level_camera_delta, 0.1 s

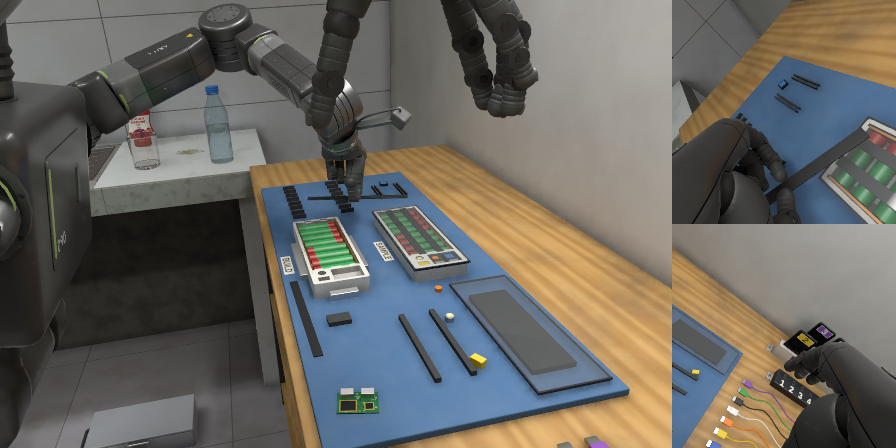R 44 69 342, 0 100 0, 98 0 21, 96, tips 15 -12 123, 21 106 124, 4 106 125, -13 107 122, -28 104 102. L 19 349 877, 2 100 2, -13 2 -99, 1, tips 17 -34 106, 18 -57 108, 7 -44 68, -10 -41 61, -21 -40 55. Base. Camera 407, -2 41 91, 100 5 0

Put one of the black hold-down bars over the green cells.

R500500500500500500500t500500500 L494500483501520499499t500498499i500502499m500500501r500500500l500500500 B500500500
